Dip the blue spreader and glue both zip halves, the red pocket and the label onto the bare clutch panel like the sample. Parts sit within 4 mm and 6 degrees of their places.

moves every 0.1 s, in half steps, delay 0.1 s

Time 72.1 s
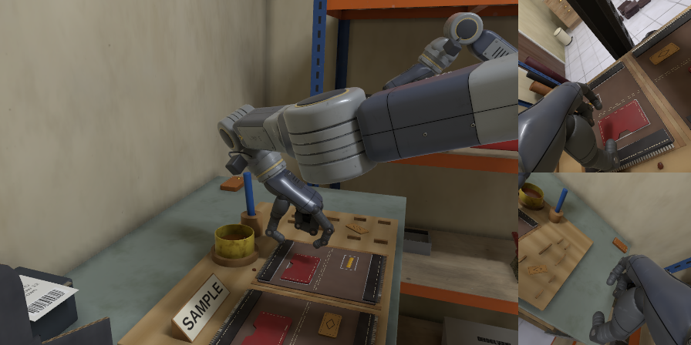C518 R575546486501600500404500527028t516515608i517573608m507544574r490540566l478539560e665537476 L511587418500600500404500529034t516487611i515419612m507456566r490458558l478459553e514525360

R461564459500466500500t500502499i500497500m499500500r500501500l501500499 L442438427500476498500m500500506r500502504l500501504
R461564459500466500500t501503498 L444440428500476498500e480474435
R461566459500466500500t501501499i500500501m500500501r500500501 L444440430500476500500e482466440
R461564459500466500500t500506498i501493498m500500499r500500499l500500499 L442438429498476500500r500499501l501500501e487454445
R463564460500466502500t500501500i500501500m500500501r500499500l500500501 L442440427500476500500r500499501l501500501e488454451
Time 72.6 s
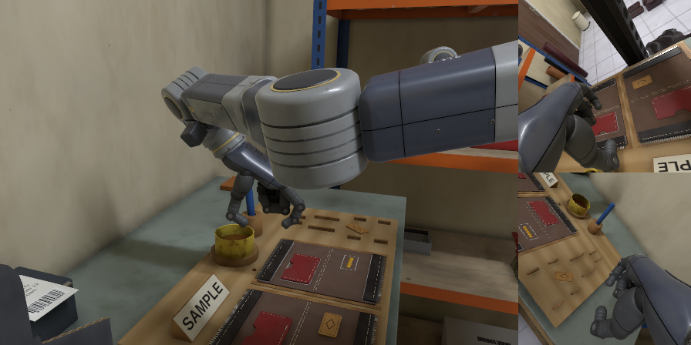C518 R565562476501600500400501496020t516522606i517570608m506544574r490541566l479539559e659545473 L497571401500600501400500510034t516487611i515419611m507456573r490461564l478461558e507518340

R463564460500466502500i500502500 L442442427500476500500r500499501e493454455
R463566460502464500500m500500501r500500501l500500501 L449454433500478500500m500500501e494456466
R461570459502464500500 L458474446500482500500
R467568467500470502500 L472490464500488500500
R477560476500480502500 L489498485
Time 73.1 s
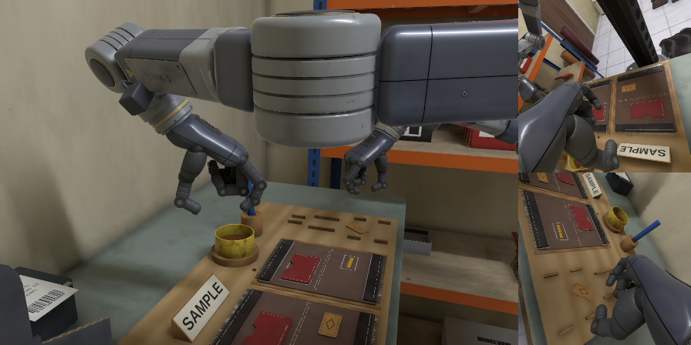C518 R554581465501600500407501464019t517523606i517571607m506544575r490540566l479539560e650550471 L481557382500600501401500488034t516487611i515419611m507456574r490460566l479461559e506507327

R489542487500488500500
R498518493
hold
hold
R502498500
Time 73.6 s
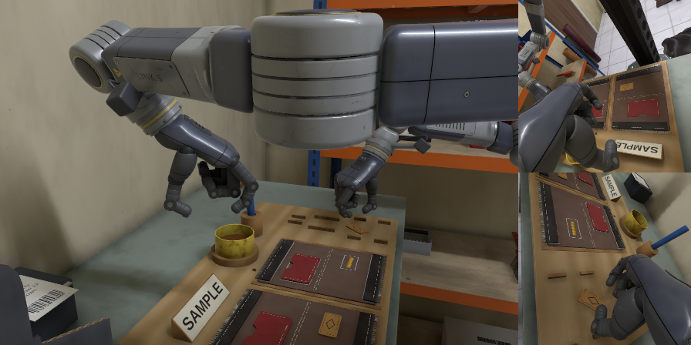C518 R549592461501600500413501451019t517523606i517571607m506544575r490540566l479539560e646553469 L479556379500600501401500484034t516487611i515419611m507456574r490460566l479461559e506507326

hold
hold
R504498501 L503498503
hold
hold
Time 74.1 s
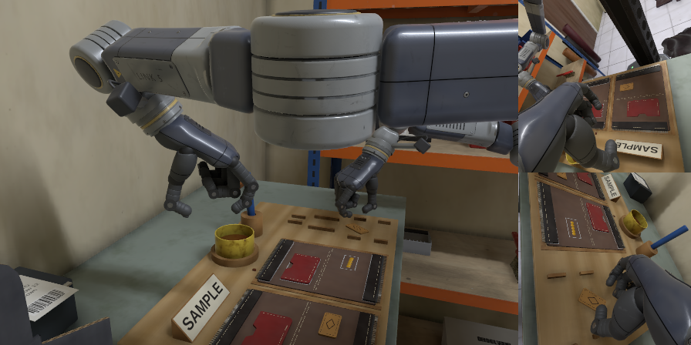C518 R549592461501600500413501451019t517523606i517571607m506544575r490540566l479539560e646553469 L479557379500600501401500484034t516487611i515419611m507456574r490460566l479461559e506507326

R502498499
hold
R502502499
R504518499
R504536499500500502500e504508491
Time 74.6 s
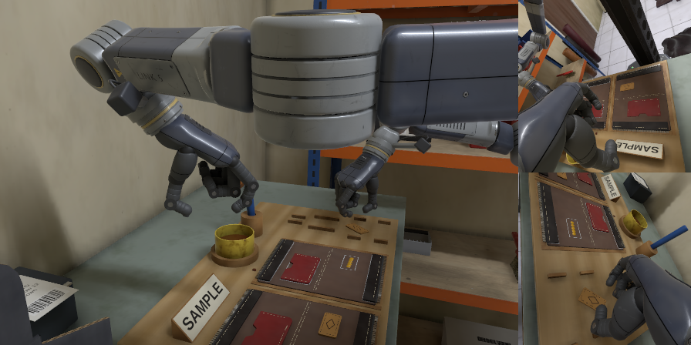C518 R549592461500600500413501451019t517523606i517571607m506544575r490540566l479539560e646553468 L479556380500600501401500484034t516487611i515419611m507456574r490460566l479461559e506507327

R504540501
R504534501
R502518499
hold
hold
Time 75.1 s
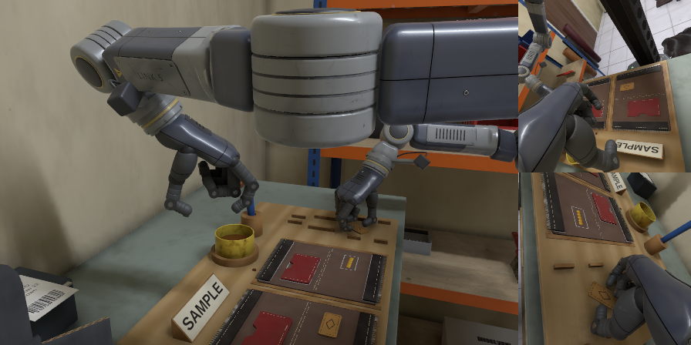C518 R550601461500600500413500451019t517523606i517571607m506544575r490540566l479539560e647555466 L479556380500600501401500484034t516487611i515419611m507456574r490460566l479461559e506507327

hold
hold
hold
R502500500t501505500i500495500
hold
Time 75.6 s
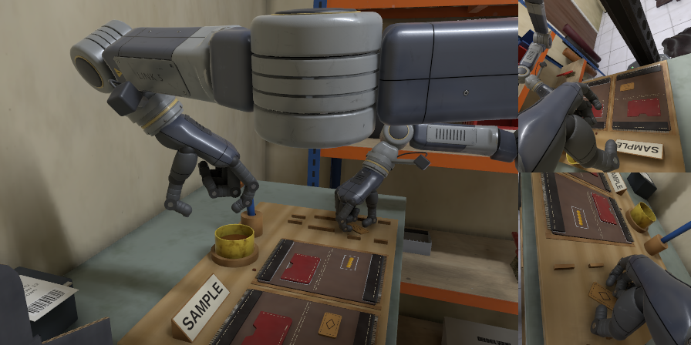C518 R550601461500600500413500451019t517523606i517571607m506544575r490540566l479539560e647555466 L479556380500600501401500484034t516487611i515419611m507456574r490460566l479461559e506507327

hold
R502498499i500495500
Rt500501500i501495500
Rt500502500
Rt500501499i501498499m500500499r500500499l500500499
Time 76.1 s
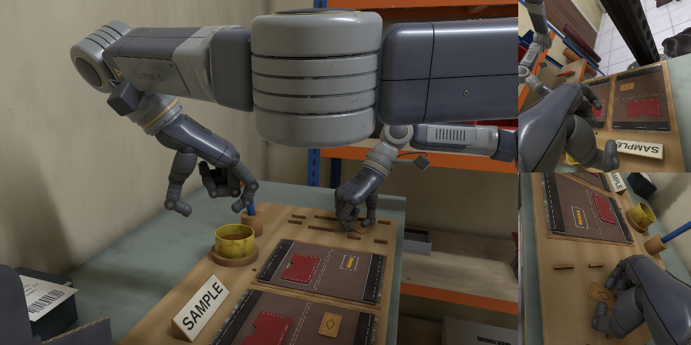C518 R550601461500600500413500451011t518528606i517565608m506544574r490540566l479539560e647555466 L479556380500600501401500484034t516487611i515419611m507456574r490460566l479461559e506507327

Rt500505498i501495497m500500497r500500497l500500497
Rt500508496i501492495l501500497
Ri501492496m500500497r500500497
Rt501510496i502490496m500500497r500500497l501501497
Rm500500497r500500497
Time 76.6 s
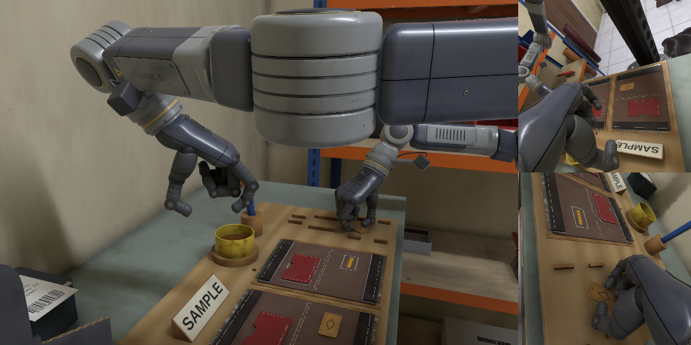C518 R550601461500600500413500451011t518528606i518565608m506544572r490540564l479539557e647555466 L479556380500600501401500484034t516487611i515419611m507456574r490460566l479461559e506507327

R502492500m500500497r500500497
R502480499m500500497r500500497l500500498
R502470499
R502464499m500500497r500501497l500500498
R502468500
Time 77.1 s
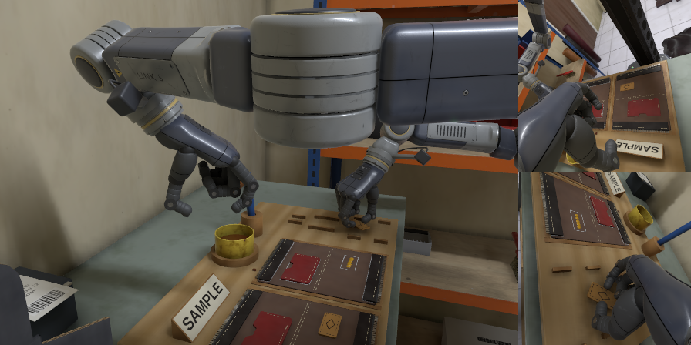C518 R550598461500600500413500451011t518528607i519564608m506544567r491540559l479540554e647554467 L479556380500600501401500484034t516487611i515419611m507456574r490460566l479461559e506507327

Rm500500497l500501498
hold
R502500499m500501498r499501499
hold
hold
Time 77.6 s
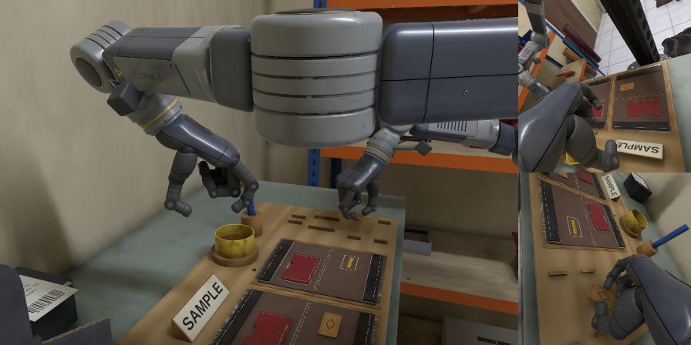C518 R550593461500600500413500451011t518528607i519564608m506544563r490541557l479541551e647553468 L479556380500600501401500484034t516487611i515419611m507456574r490460566l479461559e506507327

Rr500502499l500501500
R502500499
hold
hold
R502498499
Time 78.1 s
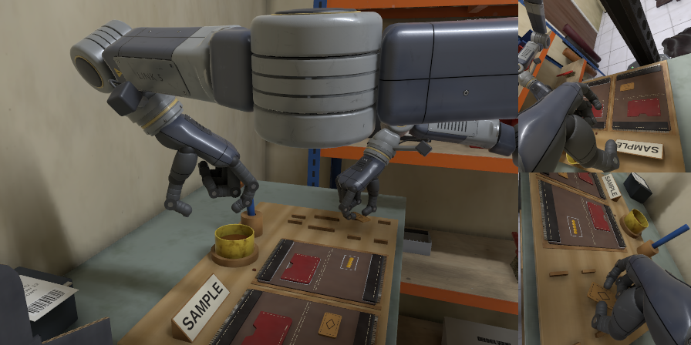C518 R550594461500600500413500451011t518528607i519564608m506545563r490543556l478542551e647553468 L479556380500600501401500484034t516487611i515419611m507456574r490460566l479461559e506507327

hold
R501498496502502500500
R497500479502514500500
R490500458500526500500
R486498449500532500500e497514487
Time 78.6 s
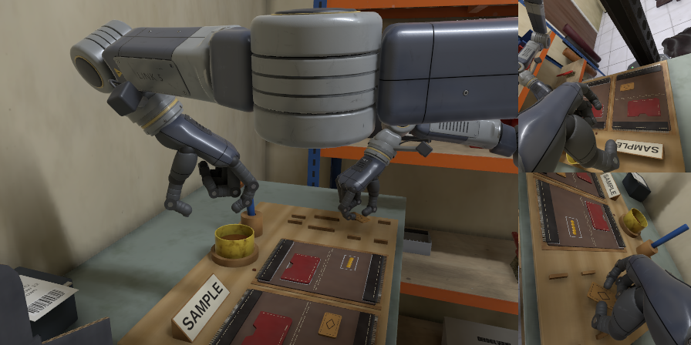C518 R549594459500600501411500455011t518528607i519564608m506545563r490543556l478542551e647554467 L479556380500600501401500484034t516487611i515419611m507456574r490460566l479461559e506507327

R485498447500534500500e493514486
R485498447500536500500
R485498445500536500500
R485498447500536502500
R485498447500536502500
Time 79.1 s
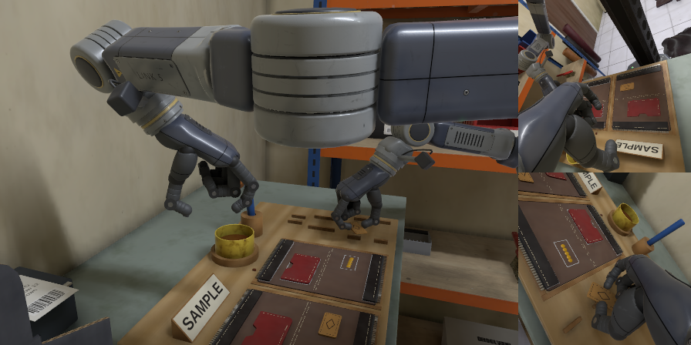C518 R545593445500600501401500486011t518528607i519564608m506545563r490543556l478542551e645559462 L479556380500600501401500484034t516487611i515419611m507456574r490460566l479461559e506507327

R487500447500536500500
R487500447500536500500
R485502447500536500500e457512475
R486506449500536500500e455508476
R489514456502530500500
